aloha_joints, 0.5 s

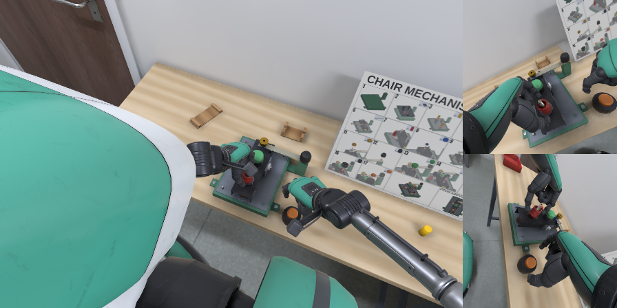R joints 52 67 -89 114 57 -29 6, 376 -170 894, 0 1 -100, 64 77 1, 43, tips 15 7 125, 15 87 126, 6 43 74, -10 41 65, -22 39 59. L joints 23 26 -59 109 5 -69 71, 406 -23 910, 0 -26 -96, -100 0 0, 29, tips 15 -17 124, 15 -77 125, 6 -44 75, -10 -40 66, -21 -39 60. Torso joints 398. Base. Camera 9 -166 1664, 49 23 -84, 41 -91 -1
[0.405, 0.445, -1.035, 1.903, 0.084, -1.202, 1.234, 0.30, 0.015, -0.017, 0.124, 0.015, -0.077, 0.125, 0.006, -0.044, 0.075, -0.010, -0.040, 0.066, -0.021, -0.039, 0.060, 0.908, 1.176, -1.548, 1.993, 0.994, -0.498, 0.099, 0.44, 0.015, 0.007, 0.125, 0.015, 0.087, 0.126, 0.006, 0.043, 0.074, -0.010, 0.041, 0.065, -0.022, 0.039, 0.059, 0.398, 0.000, 0.000, 0.000]

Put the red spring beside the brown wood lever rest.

[0.405, 0.445, -1.035, 1.903, 0.084, -1.202, 1.233, 0.19, 0.015, -0.025, 0.124, 0.015, -0.070, 0.125, 0.006, -0.044, 0.075, -0.010, -0.040, 0.066, -0.021, -0.039, 0.059, 0.908, 1.176, -1.548, 1.992, 0.994, -0.497, 0.098, 0.45, 0.015, 0.007, 0.125, 0.015, 0.086, 0.126, 0.007, 0.043, 0.074, -0.010, 0.041, 0.065, -0.021, 0.039, 0.059, 0.398, 0.000, 0.000, 0.000]
